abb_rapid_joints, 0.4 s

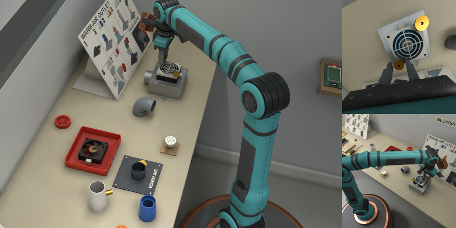R joints 44 2 97 0 81 -38, 506 -423 111, 0 0 -100, 9 100 0, 34. Camera 187 1046 1326, 12 -69 -71, -96 -25 8
MoveAbsJ [43.6,1.7,96.8,0.0,81.4,-38.3], vmax, fine, tool0;
g_MoveTo 33.7;

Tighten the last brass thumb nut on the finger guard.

MoveAbsJ [43.7,1.6,96.8,0.3,81.3,-61.8], vmax, fine, tool0;
g_MoveTo 1.5;
